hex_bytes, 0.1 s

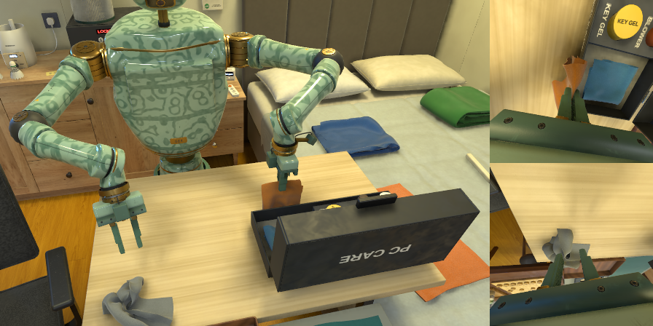R -275 696 610, 20 90 -39, 89 0 45, 31. L 106 686 824, 0 100 -2, 21 -2 -98, 3. Base. Camera 811, 0 59 81, 100 0 0

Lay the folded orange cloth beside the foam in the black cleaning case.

800800800800800800B7D8028778187E7801804F1C800800800
